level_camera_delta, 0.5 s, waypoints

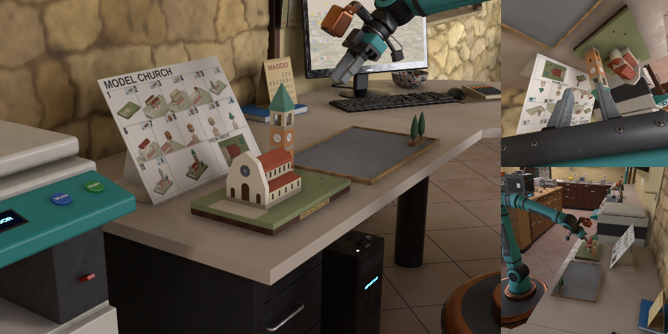R 214 295 1614, -62 74 -26, 38 -1 -93, 35. Camera 535, 0 31 95, 100 1 0

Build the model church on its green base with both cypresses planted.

R669554608501572499500
